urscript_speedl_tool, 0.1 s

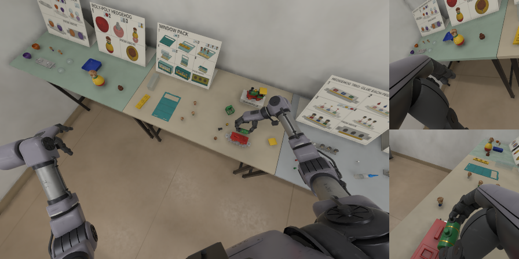R 274 785 302, -15 90 -40, -94 -2 33, 48, tips 14 15 124, 23 78 125, 5 79 125, -12 43 56, -28 40 51. L -553 632 193, 0 100 0, 36 0 -93, 96, tips 15 12 123, 26 -105 124, 5 -106 125, -16 -106 122, -40 -102 103. Base. Camera 882, 0 93 36, 100 0 0

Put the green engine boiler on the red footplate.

speedl(in_tool([0.035, 0.044, 0.058, -0.15, 0.86, 0.14]), a=5) # right
rq_move(165) # right
set_thumb([0.000, 0.000, 0.000]) # right
set_index([0.000, 0.000, 0.000]) # right
set_middle([0.000, 0.000, 0.000]) # right
set_ring([0.000, 0.000, 0.000]) # right
set_little([0.000, 0.000, 0.000]) # right
speedl(in_tool([0.000, 0.000, 0.000, 0.00, 0.00, 0.00]), a=5) # left
rq_move(0) # left
set_thumb([0.000, 0.000, 0.000]) # left
set_index([0.000, 0.000, 0.000]) # left
set_middle([0.000, 0.000, 0.000]) # left
set_ring([0.000, 0.000, 0.000]) # left
set_little([0.000, 0.000, 0.000]) # left
set_base([0.000, 0.000, 0.00])
